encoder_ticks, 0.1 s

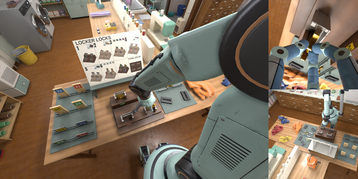R joints -26 8 135 -30 39 41, 288 74 151, 3 -28 -96, 99 17 -2, 4, tips 0 -18 150, 6 3 145, -5 3 145. Torso joints 280. Base. Camera 42 200 715, 55 -8 -83, -14 -99 0
1751,2142,3588,1707,2495,2515,4,0,-18,150,6,3,145,-5,3,145,280,0,0,2048

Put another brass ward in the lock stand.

1777,2153,3583,1751,2477,2475,0,0,-8,146,0,-3,141,1,-2,141,280,0,0,2048
